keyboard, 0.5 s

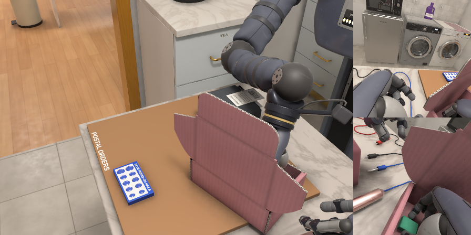R 168 533 414, 11 99 -13, -70 -1 -72, 13, tips 16 27 124, 16 66 125, 7 45 63, -10 42 56, -22 42 51. L 200 424 293, -38 67 64, 85 -1 52, 16, tips 15 -25 124, 15 -68 126, 7 -44 74, -10 -40 66, -21 -39 59. Base. Camera 574, -1 63 78, 100 2 0

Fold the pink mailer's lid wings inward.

R> a3 r89 w19 k3 q1 l11 z5 thumb -1 -2 0 index -1 4 0 middle 0 -1 11 ring 1 -2 5 little 0 -1 5 L> x1
